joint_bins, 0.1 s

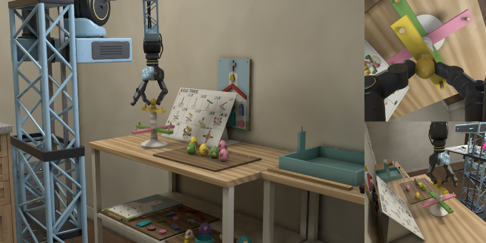R joints -30 61 15 86 -23 37 -96, 640 482 231, 1 0 -100, -88 47 -1, 24, tips 0 -25 176, 30 103 173, 0 22 178, -30 95 177. Torso joints 863. Camera -668 -1558 527, 58 80 -16, 81 -59 -1

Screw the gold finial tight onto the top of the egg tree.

122 127 119 127 141 127 160 15 128 128 128 128 128 128 128 128 128 128 128 128 128
